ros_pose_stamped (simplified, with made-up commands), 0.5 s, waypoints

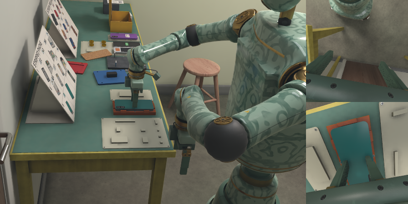R 442 -344 36, 1 0 -100, -4 100 0, 41. L 334 127 119, 0 0 -100, 0 100 0, 110. Base. Camera 581 1031 859, -14 -85 -51, -99 10 9
right_pose: {position: {x: 0.4422, y: -0.3442, z: 0.0364}, orientation: {x: -0.019, y: 1.000, z: 0.000, w: 0.003}}
right_gripper: {position: 0.0405}
left_pose: {position: {x: 0.3335, y: 0.1270, z: 0.1185}, orientation: {x: 0.000, y: 1.000, z: 0.002, w: 0.001}}
left_gripper: {position: 0.1100}
base: {forward: 0.0000, left: 0.0000, turn_left: 0.000}

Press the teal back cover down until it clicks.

right_pose: {position: {x: 0.4417, y: -0.3448, z: 0.0155}, orientation: {x: -0.019, y: 1.000, z: 0.000, w: -0.001}}
left_pose: {position: {x: 0.3351, y: 0.1260, z: 0.1183}, orientation: {x: 0.000, y: 1.000, z: 0.003, w: 0.000}}
base: {forward: 0.0002, left: -0.0001, turn_left: 0.000}
